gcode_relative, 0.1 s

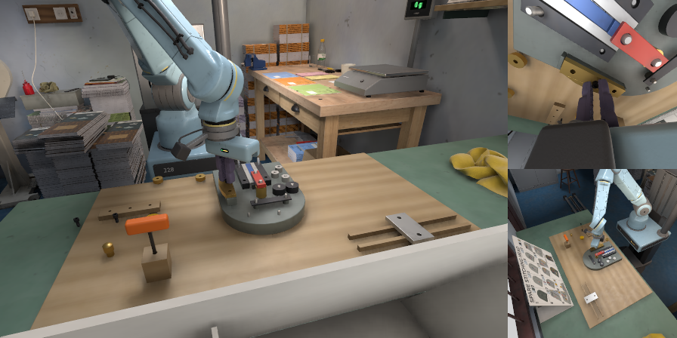R 492 96 77, 0 1 -100, 72 69 0, 9. Camera 1021 46 349, -88 19 -44, 23 97 -4

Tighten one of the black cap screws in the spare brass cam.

G91 G1 X-0.6 Y0.6 Z0.0 A-0.2 B0.0 C-11.6 S0.0
